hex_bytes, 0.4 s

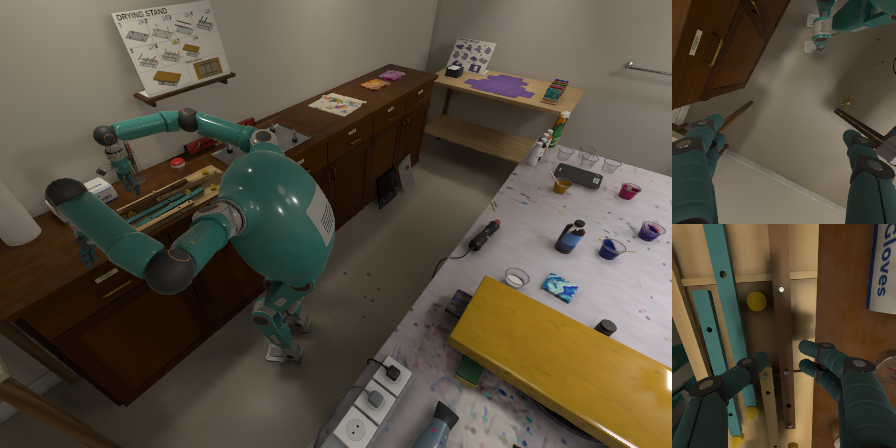R -811 774 1058, 1 100 1, -77 0 64, 32, tips 0 -25 145, 12 24 147, -12 24 147. L -590 665 568, -1 100 0, 99 1 -16, 126, tips 0 75 145, 12 -74 146, -12 -74 147. Base. Camera 1007, 0 67 74, 100 0 0

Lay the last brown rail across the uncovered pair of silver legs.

87F7E68F8800800800BFF800800800800800800800800800800800800800800800000800800800800800800800800800800800800
